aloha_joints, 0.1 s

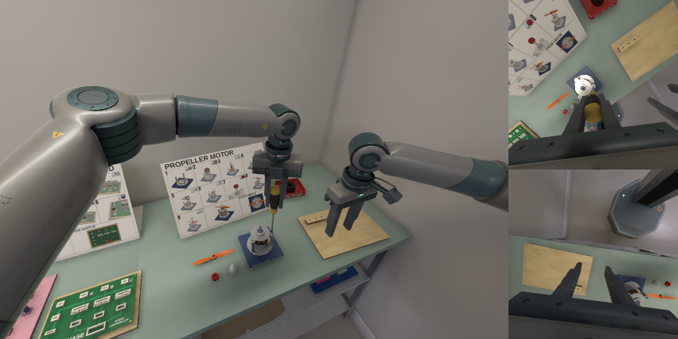R joints 79 66 -75 128 89 -97 52, 468 -343 188, 0 0 -100, -17 99 0, 56. L joints 106 -7 -103 77 -71 80 61, 564 -171 234, 0 0 -100, -35 -94 0, 29. Torso joints 774. Base. Camera 143 -21 666, 80 -17 -57, -20 -98 0
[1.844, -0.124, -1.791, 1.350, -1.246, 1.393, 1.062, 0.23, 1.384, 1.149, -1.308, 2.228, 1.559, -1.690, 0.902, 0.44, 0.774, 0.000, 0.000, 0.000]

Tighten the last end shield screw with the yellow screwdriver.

[1.890, -0.132, -1.853, 1.357, -1.184, 1.338, 1.725, 0.15, 1.384, 1.149, -1.308, 2.228, 1.559, -1.690, 0.902, 0.44, 0.774, 0.000, 0.000, 0.000]
